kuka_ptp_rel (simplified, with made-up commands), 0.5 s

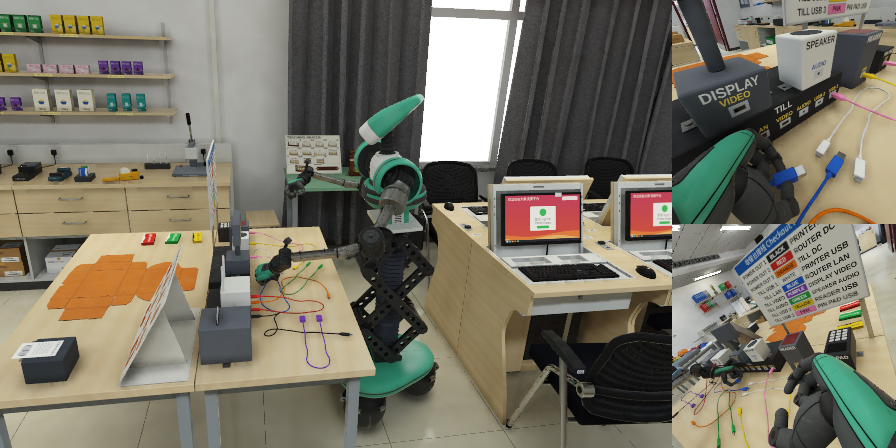R joints -12 44 26 108 112 -71 9, 397 -287 216, -13 91 -40, 99 14 0, 10, tips 17 30 106, 17 65 108, 7 43 74, -10 40 66, -21 39 59. L joints 38 44 -41 70 94 -50 -15, 551 223 16, -19 -48 -86, -94 35 1, 4, tips 19 -33 107, 18 -59 108, 7 -45 63, -10 -41 57, -21 -41 51. Torso joints 299. Base. Camera 590 2022 934, -16 -92 -35, -99 16 3

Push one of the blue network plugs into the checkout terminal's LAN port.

R: PTP_REL {A1 0.06, A2 0.02, A3 -0.06, A4 -0.07, A5 0.00, A6 0.00, A7 -0.01}
L: PTP_REL {A1 -3.43, A2 13.76, A3 0.85, A4 24.49, A5 -14.43, A6 6.56, A7 35.72}
L: GRIP(0.0)
L: SET_thumb({thumb_x 0.5, thumb_y -7.5, thumb_z -6.1})
L: SET_index({index_x 1.5, index_y 5.8, index_z -6.1})
L: SET_middle({middle_x 0.0, middle_y -1.0, middle_z -0.9})
L: SET_ring({ring_x -0.3, ring_y -1.2, ring_z -0.6})
L: SET_little({little_x -0.5, little_y -1.3, little_z -1.2})
